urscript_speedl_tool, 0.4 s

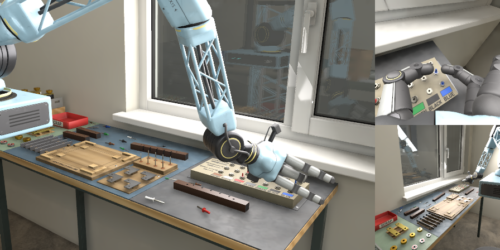R 320 433 1035, 81 45 38, 42 0 -91, 15, tips 0 -20 158, 30 125 157, 0 18 160, -30 124 157. Camera 509, 1 27 96, 100 -2 0

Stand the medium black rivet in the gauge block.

speedl(in_tool([0.002, -0.012, -0.009, 0.03, -0.05, -0.13]), a=5)
rq_move(229)
set_thumb([0.000, 0.000, 0.000])
set_index([0.000, 0.000, 0.000])
set_middle([0.000, 0.000, 0.000])
set_ring([0.000, 0.000, 0.000])
